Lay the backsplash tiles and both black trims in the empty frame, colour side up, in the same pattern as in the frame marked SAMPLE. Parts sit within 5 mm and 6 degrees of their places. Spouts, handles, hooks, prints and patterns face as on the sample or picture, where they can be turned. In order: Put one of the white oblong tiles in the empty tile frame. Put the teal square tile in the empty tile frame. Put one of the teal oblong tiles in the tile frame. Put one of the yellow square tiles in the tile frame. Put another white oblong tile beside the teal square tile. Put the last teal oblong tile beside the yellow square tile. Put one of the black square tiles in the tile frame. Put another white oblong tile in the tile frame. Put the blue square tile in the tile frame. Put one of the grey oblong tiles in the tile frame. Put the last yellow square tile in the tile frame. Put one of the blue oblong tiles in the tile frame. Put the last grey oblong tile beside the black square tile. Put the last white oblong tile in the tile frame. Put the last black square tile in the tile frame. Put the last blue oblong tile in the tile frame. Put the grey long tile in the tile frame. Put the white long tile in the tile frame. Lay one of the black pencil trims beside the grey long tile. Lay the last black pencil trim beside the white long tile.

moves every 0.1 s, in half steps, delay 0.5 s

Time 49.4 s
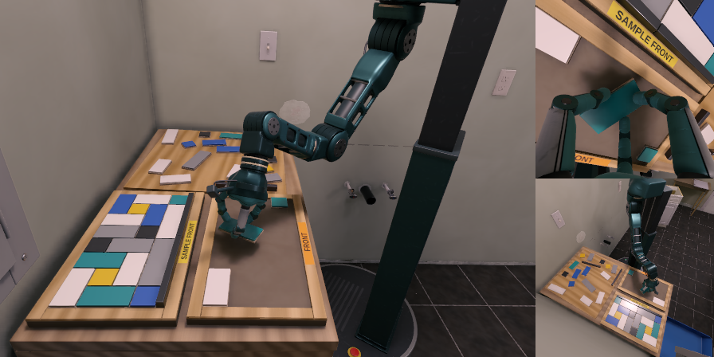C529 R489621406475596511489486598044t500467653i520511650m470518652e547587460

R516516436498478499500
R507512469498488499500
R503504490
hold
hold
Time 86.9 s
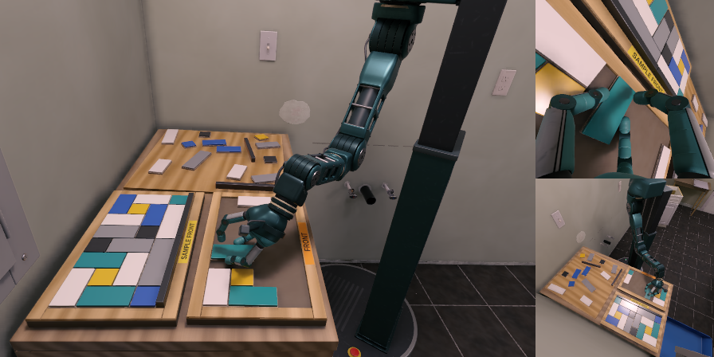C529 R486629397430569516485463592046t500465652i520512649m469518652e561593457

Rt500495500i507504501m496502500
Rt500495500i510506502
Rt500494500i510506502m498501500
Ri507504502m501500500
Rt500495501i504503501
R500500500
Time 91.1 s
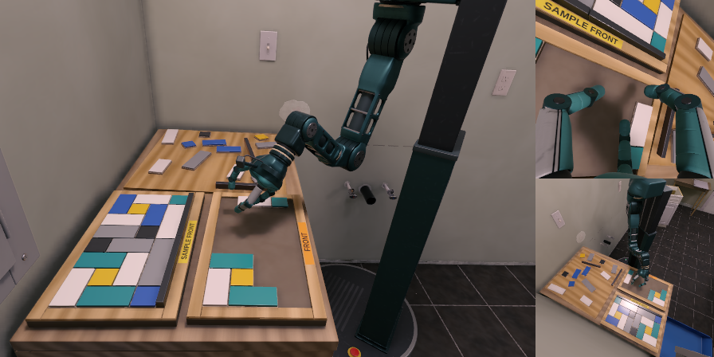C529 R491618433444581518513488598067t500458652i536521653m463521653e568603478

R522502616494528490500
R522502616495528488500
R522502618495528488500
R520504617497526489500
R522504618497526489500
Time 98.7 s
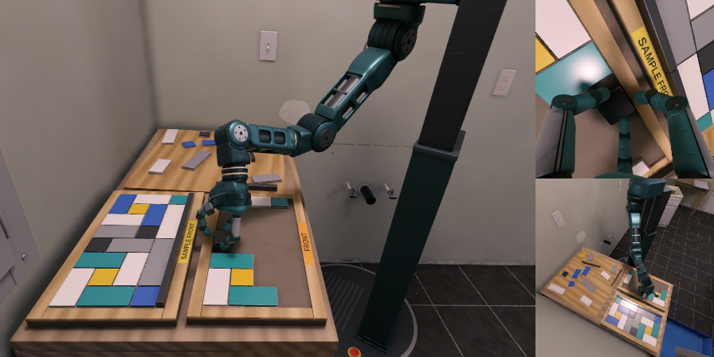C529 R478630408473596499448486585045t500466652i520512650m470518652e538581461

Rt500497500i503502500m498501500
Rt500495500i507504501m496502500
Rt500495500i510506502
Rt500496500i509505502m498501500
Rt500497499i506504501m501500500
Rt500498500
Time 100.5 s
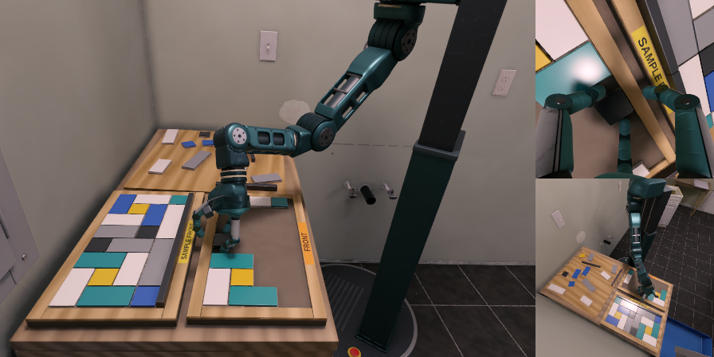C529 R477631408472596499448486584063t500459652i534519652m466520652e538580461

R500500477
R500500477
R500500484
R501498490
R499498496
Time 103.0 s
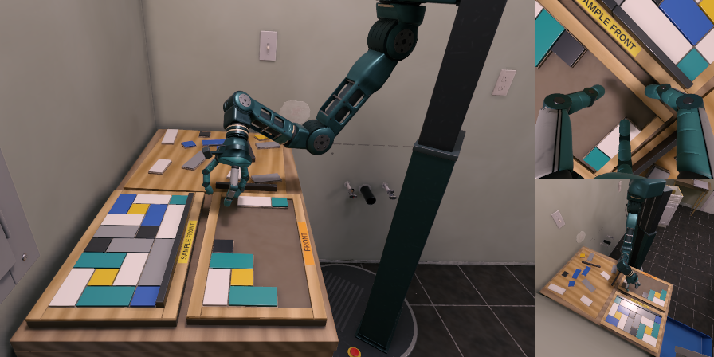C529 R478620441481596480474515595068t500458653i537521652m464521652e543593484

R505508618495524486500
R506514616495524486500
R505520611495522488500
R504526590494518490500
R503526563496512493500
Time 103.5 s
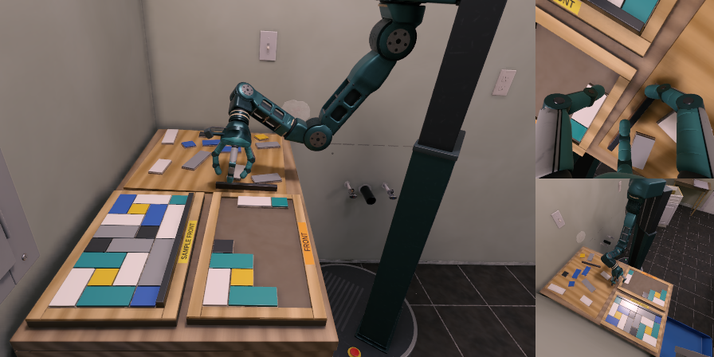C529 R480620471489597477497523597068t500458653i537521652m464521652e546596498

R502518530499506496500
hold
R500500500
hold
R500502500
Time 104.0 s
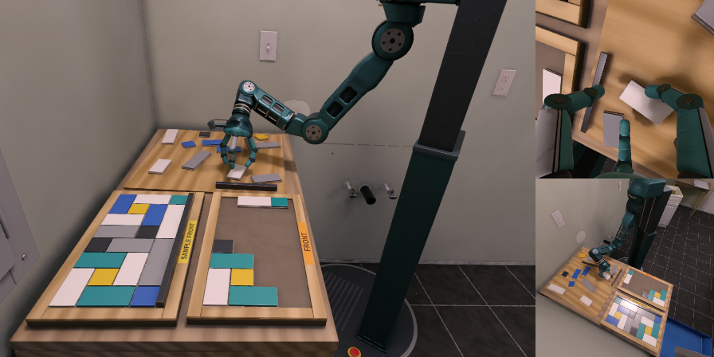C529 R481624496493596473516527595068t500458653i537521652m464521652e547596510

R499516502
R499530502
R502532501
R502528501
R500520500
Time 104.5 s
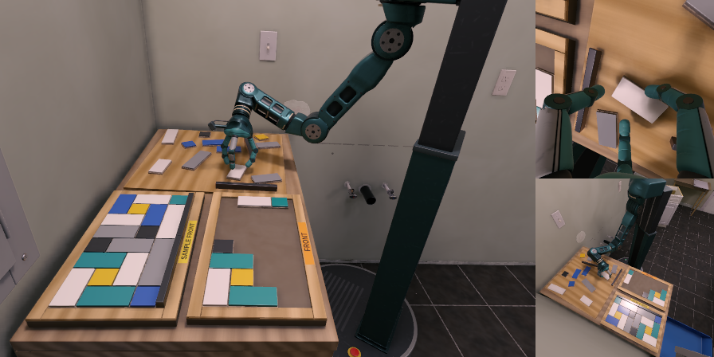C529 R481627500495596473519527594068t500458653i537521652m464521652e547595512

R500512500t500503500i498499500m502499500
R499506502t500508500i493496500m507496500
Rt500512500i490494501m510494501
R499504504t500511500i490494501m510494501
R499504504t500505500i501501500m501500500
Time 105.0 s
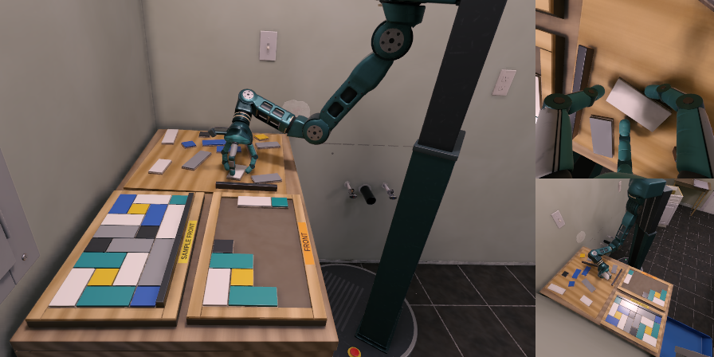C529 R481633500495596473519527594068t500458653i537521652m464521652e548596511

Ri497499499m503498499
Rt500502498i493496497m507496497
Rt500505498i489494497m510494497
Rt500505498
hold
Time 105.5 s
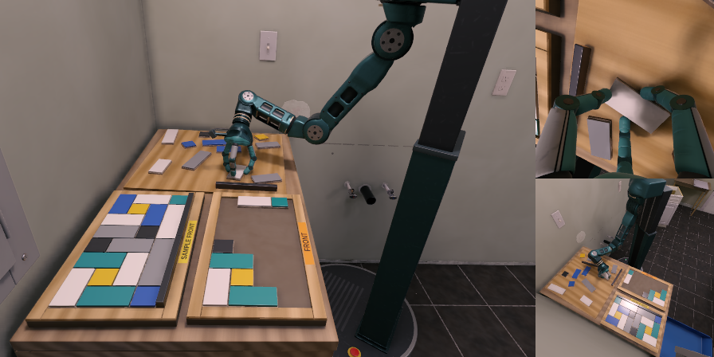C529 R481634501494596473519527594050t500470653i530518653m470517653e548596512

R502498501
R502492501
R500480500
R500468500
R504462486
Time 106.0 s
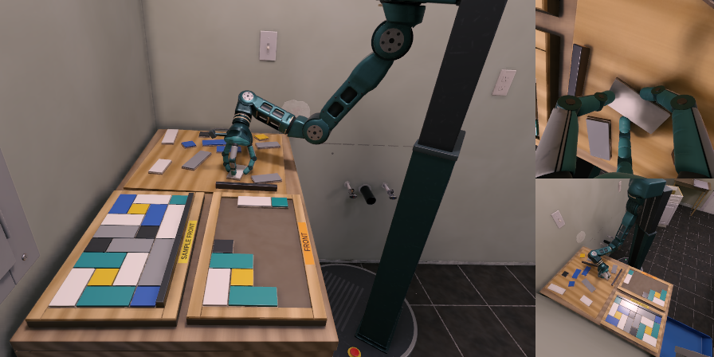C529 R481634501494596473519527594046t500474651i530517652m471517652e548596512

R508460463500498500500
R516464434500496500500
R520470412500494500500
R526478399500494500500
R527486393500494500500
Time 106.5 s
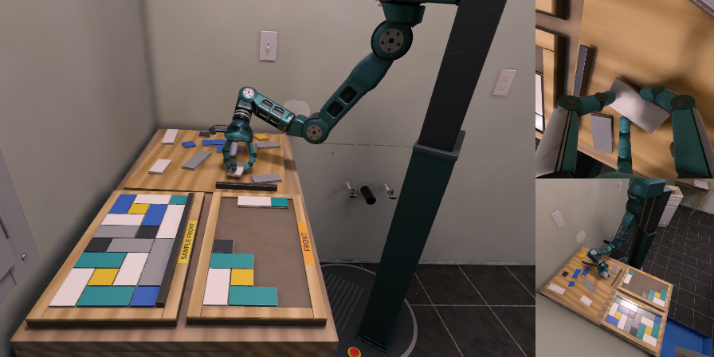C529 R481631501495596473519527594045t500476650i530517652m470517652e548596512

R528494391500494500500
R525498393498494499500
R525500393498494499500
R525498395500494500500
R525500393500494500500
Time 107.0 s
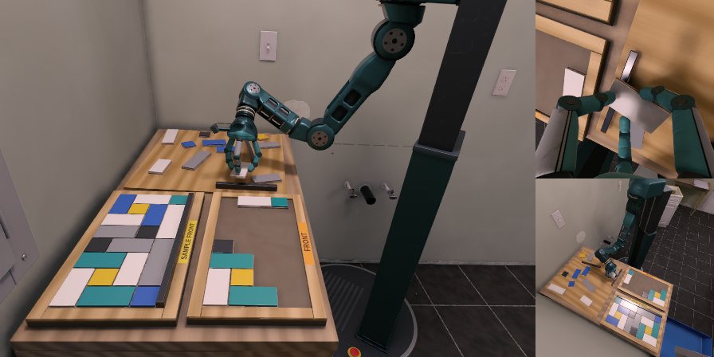C529 R486622482495596474516527595045t500476650i530517652m470517652e550598505

R525500393498494501500
R527500393498494501500
R527498395500494500500
R525498395500494500500
R525500393498494499500
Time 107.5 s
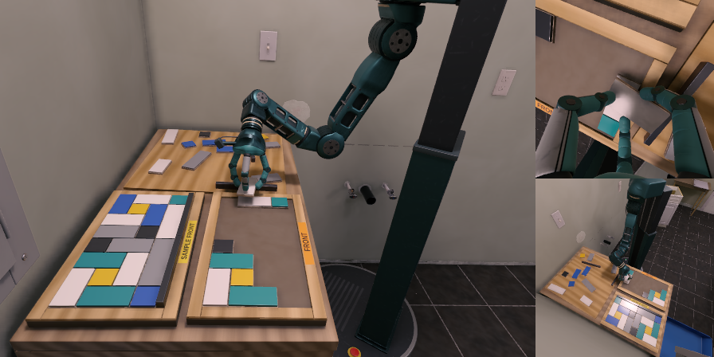C529 R493622454497596474511526596045t500476650i530517652m470517652e555601494

R525500393498494499500
R525500393498494501500
R527500395499494502500
R527502395500494500500
R527504393500494500500
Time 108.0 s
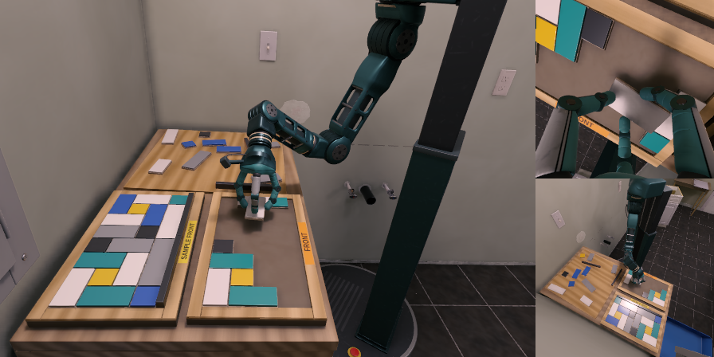C529 R500622427498596474506526596045t500476650i530517652m470517652e557600484

R525510395498494499500
R523514409
R517518432498498501500
R509514461499498502500
R504506485
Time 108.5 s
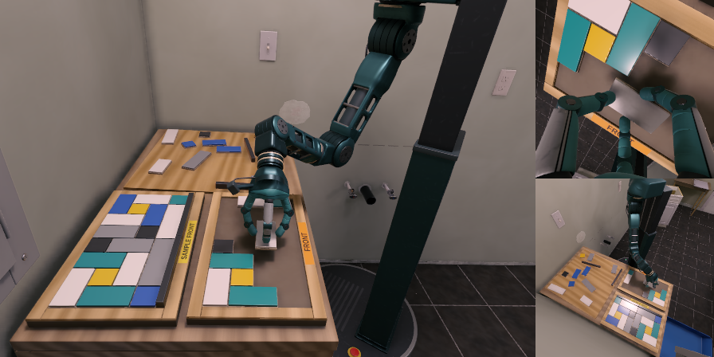C529 R508623399500596474500526596045t500476650i530517652m470517652e556597471

hold
hold
hold
hold
R498504501499502498500
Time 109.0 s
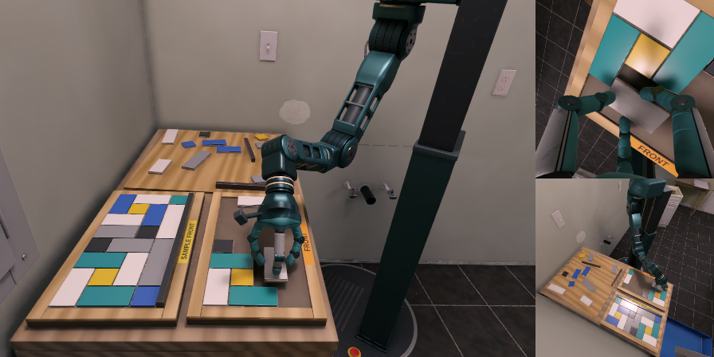C529 R512626381501596474497526596045t500476650i530517652m470517652e555592461

R497508503497502495500
R497514503
R499518502
R501516498
R501512496
R501504496t500496501i494496498m506496498
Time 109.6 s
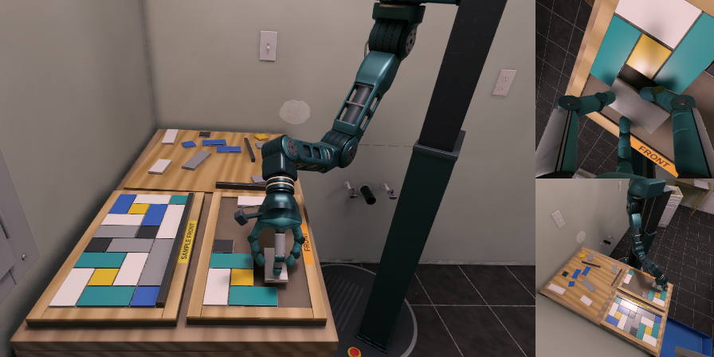C529 R512627381501596473498527596045t500476650i530517652m470517652e555592461

R501502498t500490502i500500499m500500499
Rt500486502i504502500m496502500
Ri504502500m496502500
Ri504502500m496502500
Ri502501500m498501500
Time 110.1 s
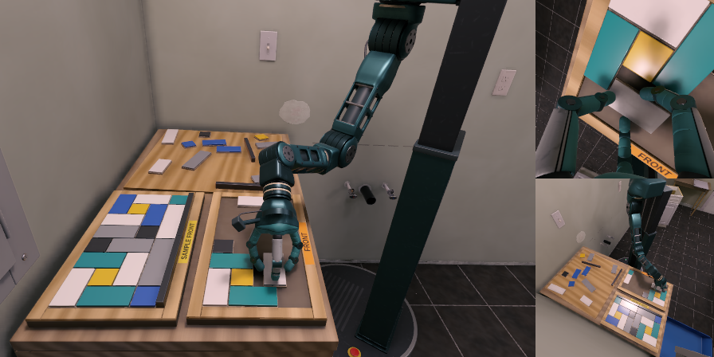C529 R512631381502596472499528596045t500476650i530517652m470517652e555592461

Rt500499500
hold
hold
R501498498
hold
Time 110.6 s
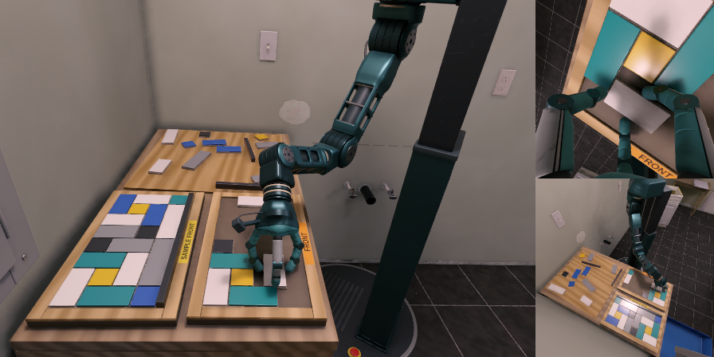C529 R512631381502596472499528596062t500461652i534520652m466520652e555592461

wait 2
R502498501499500510500
R502496501500500521500
R504494501501500527500
R500492500501500525500
R494496500500500516500
R484498500
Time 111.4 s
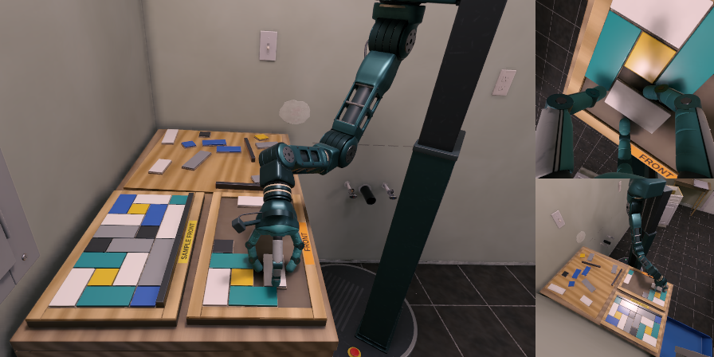C529 R512631381502596472499528596062t500461652i534520652m466520652e555592461

R477502500500500500500
R475500499
R482500499
R489500501m501499500
R494500500
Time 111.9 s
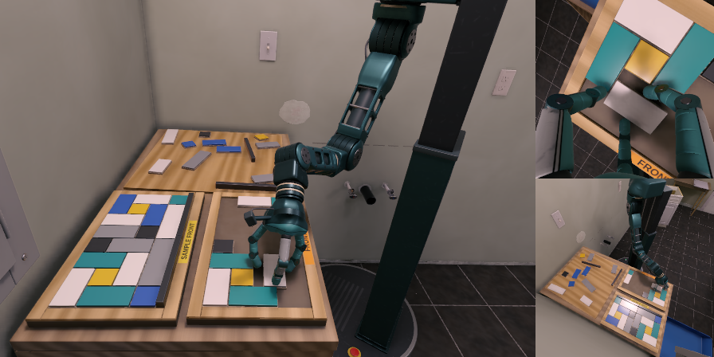C529 R511629381485595472493527596063t500461652i534520652m465520652e560595463

hold
hold
hold
R504490499
R506480500
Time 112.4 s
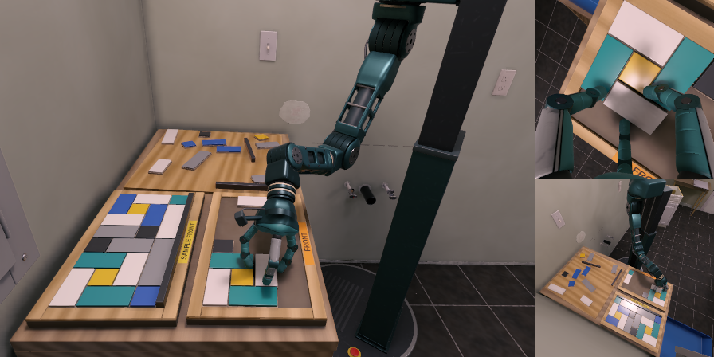C529 R507629381485595472493527596063t500461652i534520652m465520652e558593462

R508468500
R505462505t500497500i502501500m497501500
R493466527504502501500
R476476556507506504500
R463486583511508505500
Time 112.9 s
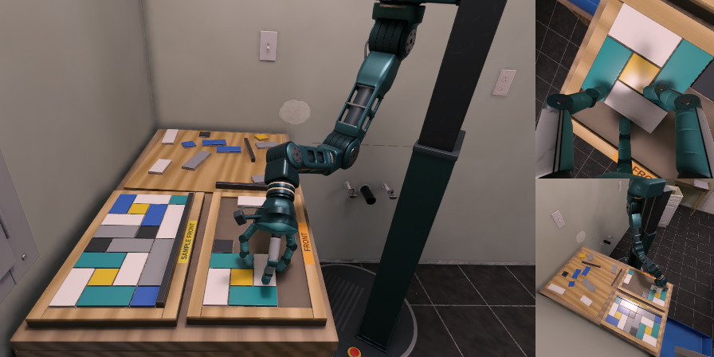C529 R507628381485595472493527596062t500461652i534520652m466520652e557593462

R456490600513508506500
R454494608513508506500
R453498610512510508500
R453500610514510508500
R454500608515510506500
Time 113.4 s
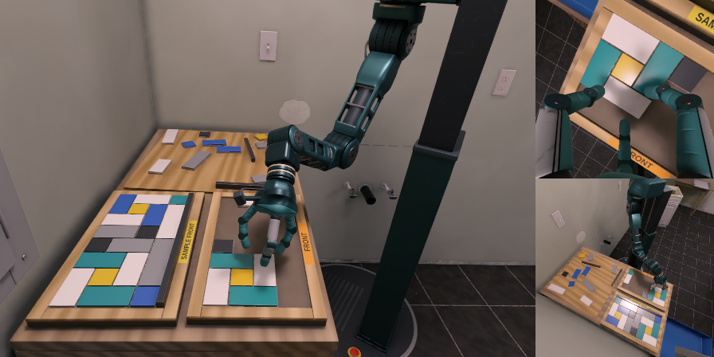C529 R504621388482595475495524597067t500458652i536521652m464521652e557594463

R454500608515510506500
R454500608515510506500
R452500607514508508500
R452500607514508508500
R453500610515510506500
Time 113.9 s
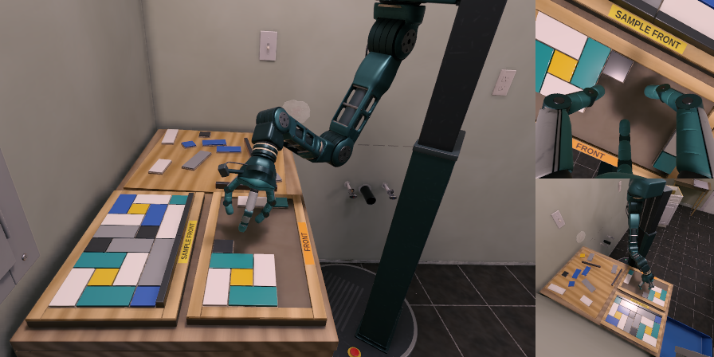C529 R492619416474596487502513599067t500458652i536521652m464521652e555597473

R453500610515510506500
R454500608514510508500
R454500608514510508500
R454500608515510506500
R452498607513510506500
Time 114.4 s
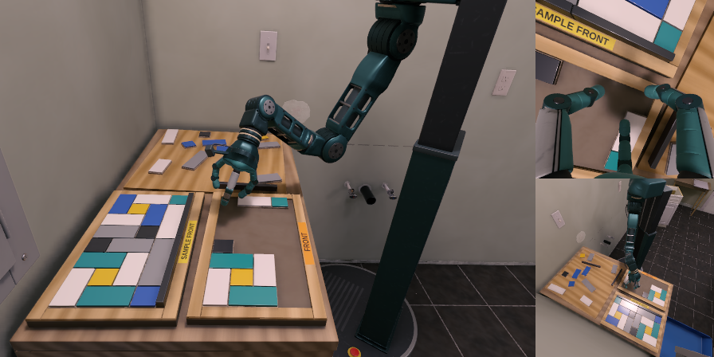C529 R479620443468595501509502600067t500458652i536521652m464521652e553598481

R452500607512510508500
R451500609514510508500
R454500608514508508500
R454498608514508508500
R454500608514510508500
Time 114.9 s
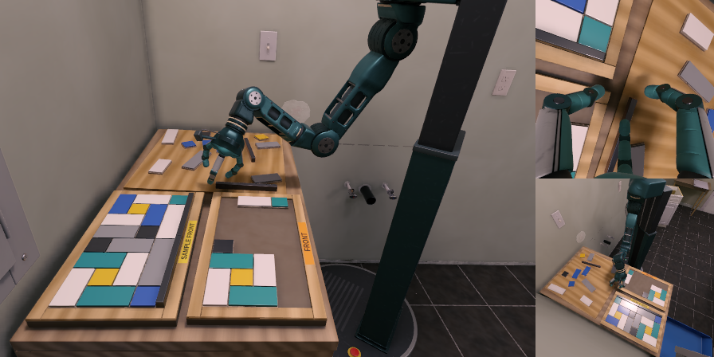C529 R467620472463592515518491598067t500458652i536521652m464521652e549597489

R451500609514510508500
R452500607512510508500
R454500608512510508500
R454500608514510508500
R454500608514508508500
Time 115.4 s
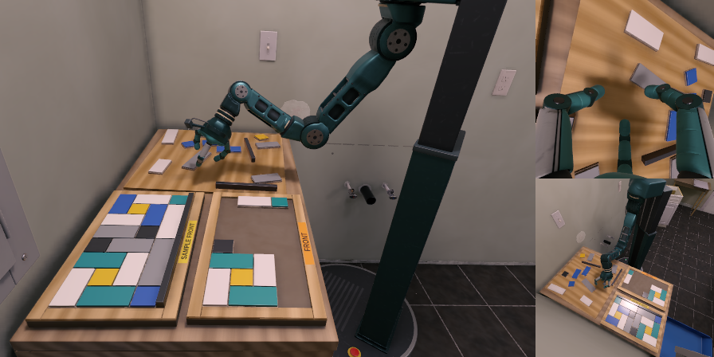C529 R454619500459586529527481595067t500458652i536521652m464521652e543594497

R454502608514508508500
R454504608514510508500
R452510607513510506500
R453516603512508508500
R463522583511506507500
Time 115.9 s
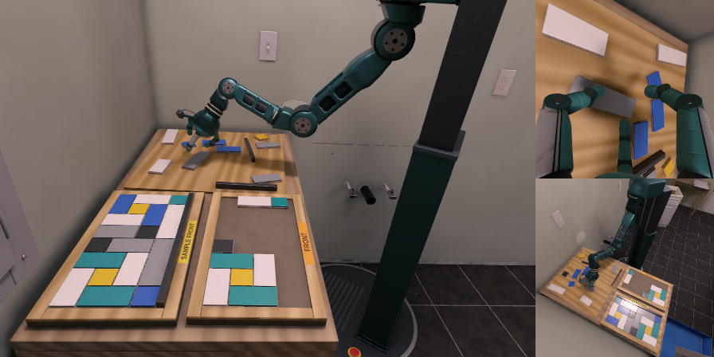C529 R441619528457580542536473589067t500458652i536521652m464521652e536588506

R476526556507504504500
R488516528
R496506507
hold
hold
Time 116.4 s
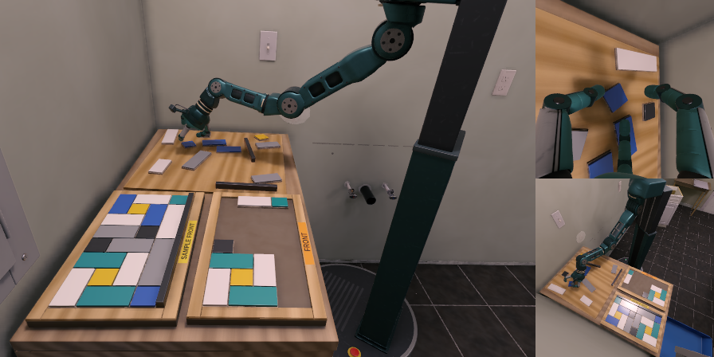C529 R429622555456571554545465582067t500458652i536521652m464521652e526576517

R501516498502502501500
R502530499
R501534498500500500500
R500526500
R500520500
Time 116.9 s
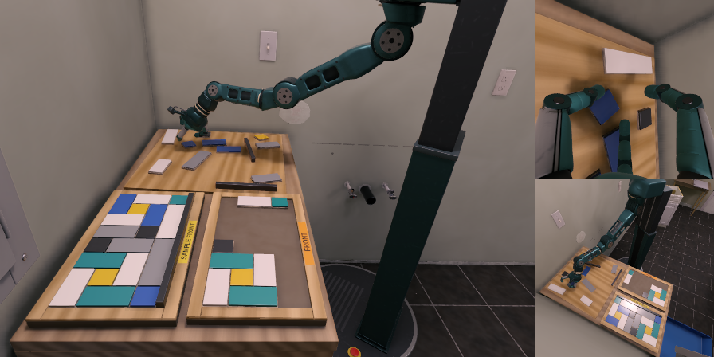C529 R426625560456570556546464581067t500458652i536521652m464521652e522570521

R500514500t500503500i498499500m502499500
R500506500t500508500i493496500m507496500
R502506499t500512500i490494500m510494500
R503504497t500511500i490494500m509495500
Rt500502499i498499499m503498499
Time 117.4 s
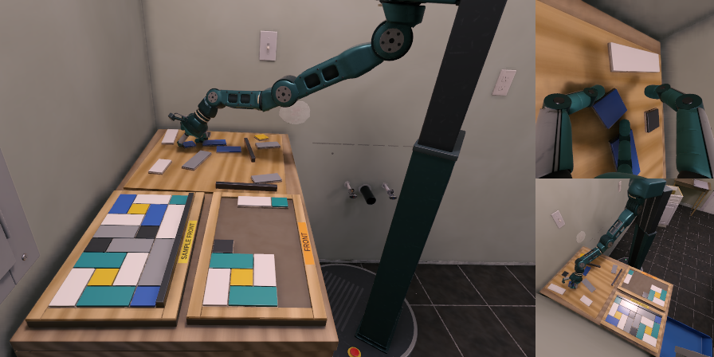C529 R427631560456569557547464581067t500458652i536521652m464521652e521568521

Rt500503498i498499498m507496497
R500504500
R500502500t500508498i495497499m509495497
Rm509495498
hold
